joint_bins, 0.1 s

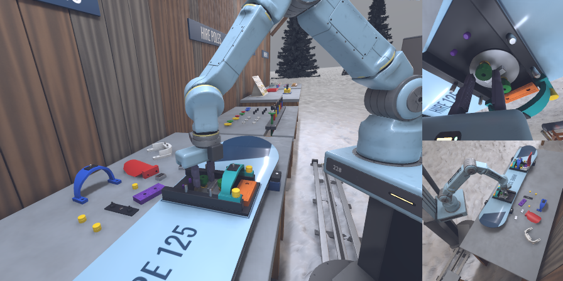R joints 9 44 7 97 -20 46 -120, 601 -41 79, 1 -1 -100, -94 -35 0, 32. Torso joints 568. Base. Camera 715 425 325, -25 -92 -30, -96 28 -7

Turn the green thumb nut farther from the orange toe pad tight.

128 128 128 128 128 128 128 113 128 128 128 128
